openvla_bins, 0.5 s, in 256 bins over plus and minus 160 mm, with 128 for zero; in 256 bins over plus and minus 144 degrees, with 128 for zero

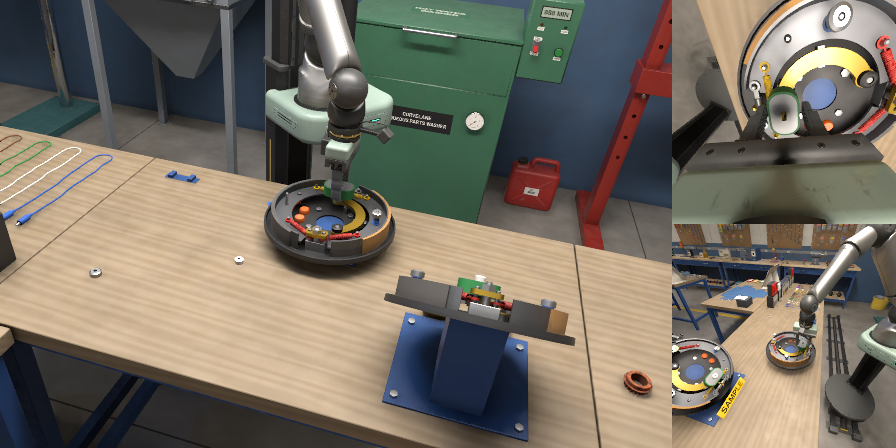R 9 -79 1216, -7 83 56, -28 52 -81, 50. Base. Camera 1507, 7 -83 -56

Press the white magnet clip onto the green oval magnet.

128 117 120 128 128 128 109 128 128 128
